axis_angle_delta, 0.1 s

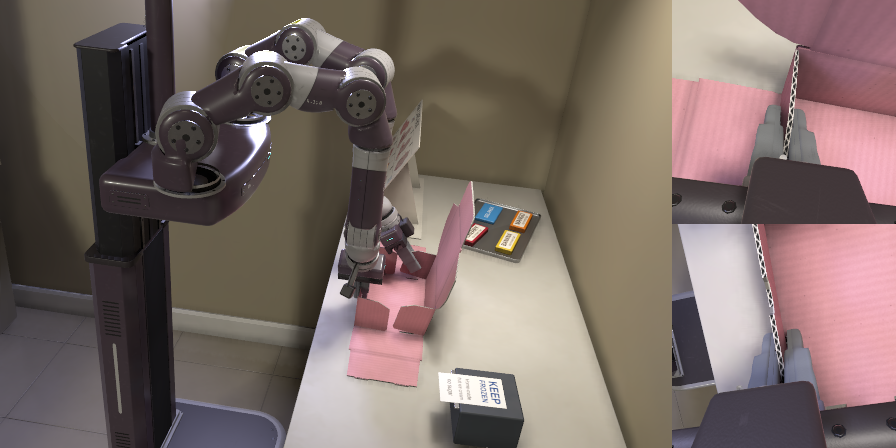R 390 -14 845, 3 43 -90, 100 -2 2, 7. L 503 137 843, 60 0 -80, 0 -100 0, 8. Base. Camera 443 -1275 1667, -9 88 -46, 99 14 8

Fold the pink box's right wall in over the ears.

right position: 0.5 0.2 0.1; rotation: 0.05 -0.65 -0.76 1.1; gripper: 0.0
left position: -0.8 0.0 -0.5; rotation: 0.08 0.98 -0.20 2.3; gripper: 0.7
base: 0.0 0.0 0.0
